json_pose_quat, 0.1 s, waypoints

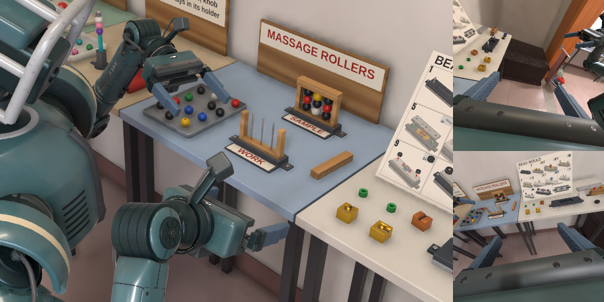R 374 -157 273, 62 66 -42, 73 -68 0, 110. L 333 221 235, 53 -79 -32, -81 -58 10, 110. Base. Camera 266 -834 820, 10 83 -55, 100 -9 4
{"right": {"position": [0.374, -0.157, 0.273], "rotation": [0.215, -0.773, -0.336, -0.493], "gripper": 0.110}, "left": {"position": [0.333, 0.221, 0.235], "rotation": [0.302, 0.737, -0.342, 0.499], "gripper": 0.110}, "base": [0.000, 0.000, 0.000]}

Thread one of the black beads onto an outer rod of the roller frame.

{"right": {"position": [0.374, -0.157, 0.274]}, "left": {"position": [0.333, 0.221, 0.236]}, "base": [-0.002, -0.003, -0.038]}
